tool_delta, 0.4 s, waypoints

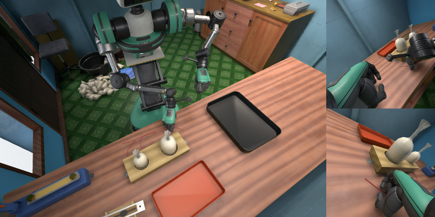R 17 799 457, 7 99 -7, -22 -5 -97, 4, tips 17 33 107, 18 61 108, 6 43 74, -10 40 66, -21 39 60. L 164 654 609, -18 94 -27, -13 25 96, 4, tips 17 -33 106, 18 -61 108, 6 -43 74, -10 -40 66, -21 -39 60. Base. Camera 796, -4 80 60, 100 5 0

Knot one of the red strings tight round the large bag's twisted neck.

R500500503500500500496t500504499i500495500m500500500r500501500l500500500 L500500500t500501500i500500500m500500500r500500500l500500500 B500500500
